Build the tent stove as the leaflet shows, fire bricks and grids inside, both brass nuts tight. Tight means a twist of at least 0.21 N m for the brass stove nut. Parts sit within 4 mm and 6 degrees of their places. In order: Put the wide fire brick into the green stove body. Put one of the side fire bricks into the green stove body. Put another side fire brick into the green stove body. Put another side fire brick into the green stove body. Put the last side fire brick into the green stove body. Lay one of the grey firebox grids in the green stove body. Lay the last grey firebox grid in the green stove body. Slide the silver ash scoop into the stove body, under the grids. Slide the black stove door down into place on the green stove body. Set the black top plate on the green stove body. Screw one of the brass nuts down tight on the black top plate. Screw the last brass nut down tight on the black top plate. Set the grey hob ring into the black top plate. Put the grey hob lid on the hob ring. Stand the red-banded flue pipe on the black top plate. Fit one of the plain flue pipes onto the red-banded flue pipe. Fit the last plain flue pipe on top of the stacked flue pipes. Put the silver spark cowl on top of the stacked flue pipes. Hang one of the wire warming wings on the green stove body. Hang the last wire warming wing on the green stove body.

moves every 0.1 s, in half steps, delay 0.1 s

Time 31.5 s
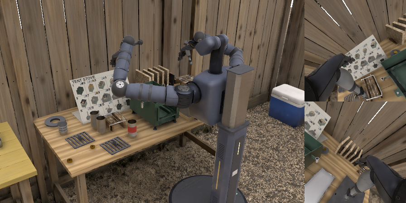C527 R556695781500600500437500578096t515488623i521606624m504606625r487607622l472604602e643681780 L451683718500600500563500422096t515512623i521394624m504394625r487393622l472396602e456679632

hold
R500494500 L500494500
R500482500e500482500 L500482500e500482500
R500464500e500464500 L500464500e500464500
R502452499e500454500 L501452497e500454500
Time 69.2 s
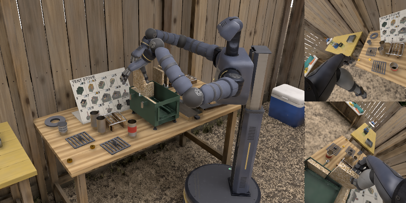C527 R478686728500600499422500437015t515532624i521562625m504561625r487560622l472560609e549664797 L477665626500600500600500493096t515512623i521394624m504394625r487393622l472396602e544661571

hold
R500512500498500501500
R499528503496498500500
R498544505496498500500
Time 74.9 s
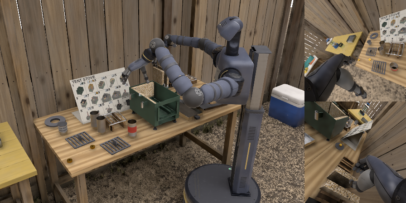C527 R511729847500600500419500441031t515524624i521569625m504570625r488571621l472572609e595677822 L478665626500600500600500493096t515512623i521394624m504394625r487393622l472396602e544661571

hold
R501518502
R499536503499502498500
R498542501
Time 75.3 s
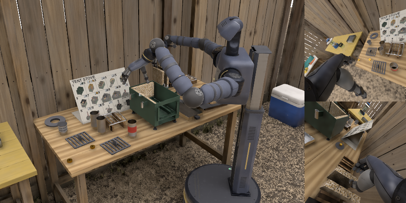C527 R511731847500600500419500442031t515524624i521569625m504570625r488571621l472572609e594678822 L478665625500600500600500493096t515512623i521394624m504394625r487393622l472396602e544661571

R499536498
R500520500
hold
hold
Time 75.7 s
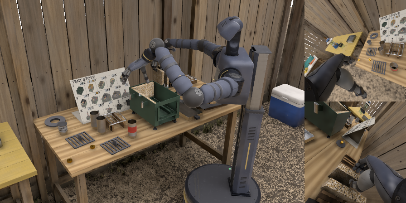C527 R511737847500600500418500442031t515524624i521569625m504570625r488571621l472572609e593680822 L478665626500600500600500493096t515512623i521394624m504394625r487393622l472396602e544661571

hold
R500500500t500503500i500497500m500497500r500496500l500496500
Rt500510500i500490500m500490500r500490500l500490500
Rt501508499i500496499m500499500r500495500l500495500
Rt500500501i500498500m500499500r500498500l500497500
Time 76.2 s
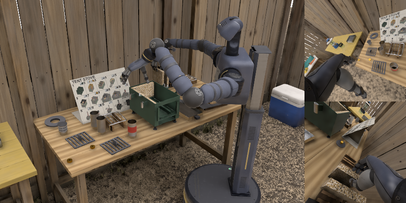C527 R511737847500600500418500442019t515529624i521564625m504564625r488564622l472566610e593680822 L478665626500600500600500493096t515512623i521394624m504394625r487393622l472396602e544661571

Rt500501500i500498500m500499500r500495500l500495500
Rt501516495i500490498m501493499
Rt503530488i499483494m501491497r500497500l501498500
Rt504534484i499482492m501491496r500494498l501499500
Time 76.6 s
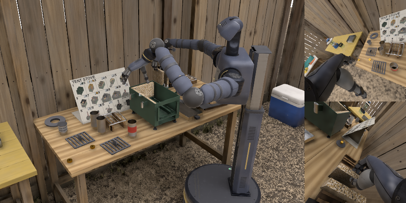C527 R511737847500600500418500442015t515531624i521562625m504562625r488561622l472561610e593680822 L478665626500600500600500493096t515512623i521394624m504394625r487393622l472396602e544661571

R502496499t503531486i499482493m500493497r501493497
R502480499t503530487m500492497l500498500
R500458496t503529488r501494498
R501438475t503526489i500484494m500493497r500495498
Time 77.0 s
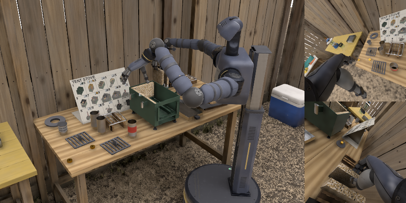C527 R511735847501600500419500442014t515532624i521561625m504562624r488561622l473560610e593679822 L477665626500600500600500493096t515512623i521394624m504394625r487393622l472396602e544661571

R506426451t502524491i500486495m500494498
R511426426t501521492m500495498r500496499
R513434412500498500500t500520493i499487496m500496499r500497499
R513440405t500518494i499488496
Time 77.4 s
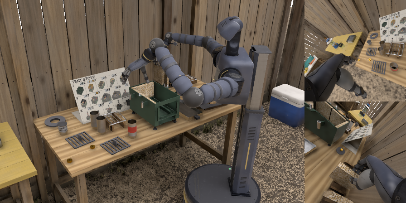C527 R512721835500600500419500442014t516532624i521562625m504561624r487560621l473559610e601675823 L478665626500600500600500493096t515512623i521394624m504394625r487393622l472396602e544661571

R511440406t500517494
R511438406i499489496
R513438405500498500500t499516495m501497499
R513440405
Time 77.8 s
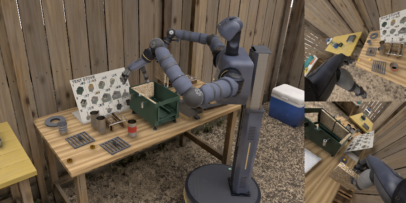C527 R515708815501600500419501441015t516532624i520562625m504561625r487560621l473559610e610671824 L477665626500600500600500493096t515512623i521394624m504394625r487393622l472396602e544661571

R513440405t499517494
R513440405497498499500t500518494
R511440406
R513442405t500519493i500488496m500496498
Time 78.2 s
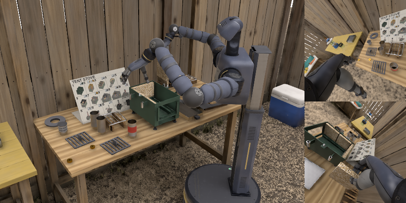C527 R518695795501600500420501440015t516531624i520562625m504561625r487560621l473559610e610670824 L478665626500600500600500493096t515512623i521394624m504394625r487393622l472396602e544661571

R512444404500498500500r501497499e468498498
R513448401e459494497
R512454399t499520493e449492495 Le502498499
R514460398
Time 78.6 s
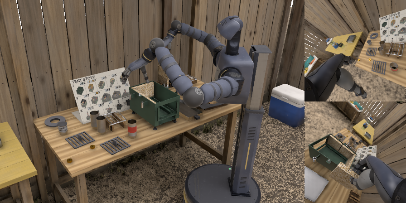C527 R521684774500600500420501440015t516532624i521562625m504561625r488560621l473559610e603669824 L478665626500600500600500493096t515512623i521394624m504394625r487393622l472396602e544661571

R513462396500498500500
R514472394
R515484391
R515498391498498501500e426486475
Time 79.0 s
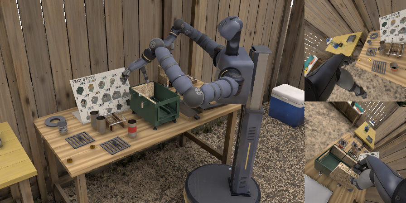C527 R524677751500600501421501439015t516532624i521562625m504561625r488560622l473559610e589668821 L477665626500600500600500493096t515512623i521394624m504394625r487393622l472396602e544661571

R513510392e426484471
R513520401
R512526413
R508530443
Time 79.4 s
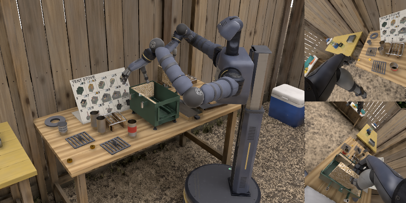C527 R527680729500600500421500438015t516532624i521562625m504561625r488560622l473559610e572665814 L478665625500600500600500493096t515512623i521394624m504394625r487393622l472396602e544661571

R504532471
R503520492
hold
Rt499519493
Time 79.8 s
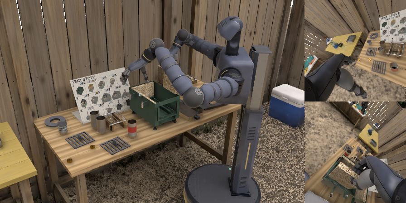C527 R528686723500600500421500438015t515532624i521562625m504561625r488560622l473559610e566666811 L478665626500600500600500493096t515512623i521394624m504394625r487393622l472396602e544661571

hold
R500498500500498500500
hold
R501506502
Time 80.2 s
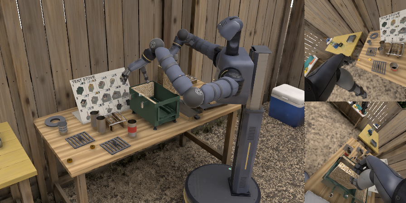C527 R528686723500600500422500438015t515532624i521562625m504561625r488560622l473559610e567666811 L477665625500600500600500493096t515512623i521394624m504394625r487393622l472396602e544661571

R499518503499498498500
R499534503
R501548502499498498500
R504562500501500497500
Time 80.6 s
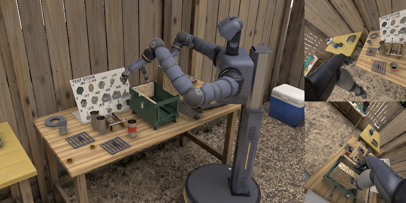C527 R528692724501600500423501437015t515532624i521562625m504561625r488560622l473559610e568669812 L478665625500600500600500493096t515512623i521394624m504394625r487393622l472396602e544661571

R509572500502500495500
R509572500502500495500
R506566499500500496500e511522504
R504558498e512516506
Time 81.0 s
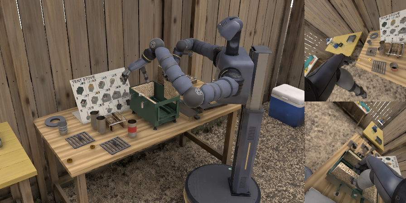C527 R529707724505600501423504437015t515532624i521562625m504561625r488560622l473559610e570675814 L478665625500600500600500493096t515512623i521394624m504394625r487393622l472396602e544661571

R502554499501500497500
R500550500502500499500
R499546498
R499540498501500502500
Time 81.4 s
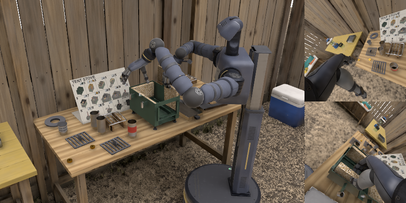C527 R529719724506600501423505437015t515532624i521562625m504561625r488560622l473559610e572679814 L478665626500600500600500493096t515512623i521394624m504394625r487393622l472396602e544661571

R498536496502500504500
R499526498
hold
R500500500
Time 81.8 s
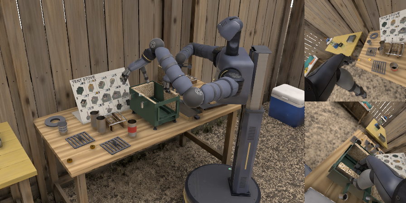C527 R529726723505600502423505437015t515531624i521561625m504561625r488560622l473559610e572683814 L478665626500600500600500493096t515512623i521394624m504394625r487393622l472396602e544661571

hold
hold
R499500498t499510497i500494498m500498499r500498500
Rt499500500i500499500m500499500r500499500
R497498499t500499500i500502500m500502500r500501500l500502500
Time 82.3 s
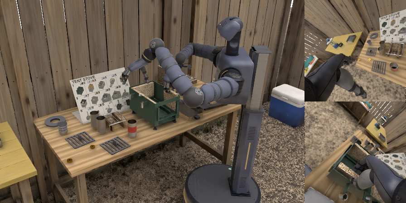C527 R529726723505600502423505437015t515531624i521562625m504561625r488560622l473559610e572683814 L478665626500600500600500493096t515512623i521394624m504394625r487393622l472396602e544661571

R497494499t500498500i500503500m500503500r500503500l500503500
R498476501t500497500i500504500m500504500r500504500l500505500
R494458505t500494500i500506500m500506500r500509500l500508500
R468464526l501508500
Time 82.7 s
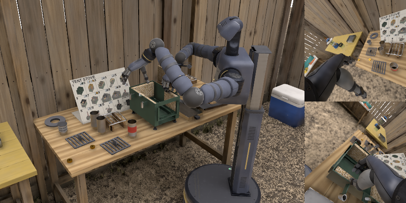C527 R528723723505600502423505437021t515529624i521565625m504564625r488563622l473563610e572682813 L478665625500600500600500493096t515512623i521394624m504394625r487393622l472396602e544661571

R436480548l500507500
R419494563498502501500
R416500571
R419502576
